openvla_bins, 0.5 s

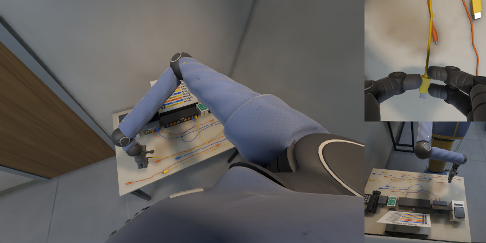R -262 254 852, -5 44 90, 11 89 -43, 7, tips 0 -16 158, 15 11 160, -15 15 161. Base. Camera 938, 0 -61 -79

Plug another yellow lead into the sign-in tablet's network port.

124 80 151 124 174 184 0 128 130 127 128 126 127 128 126 127 128 128 128
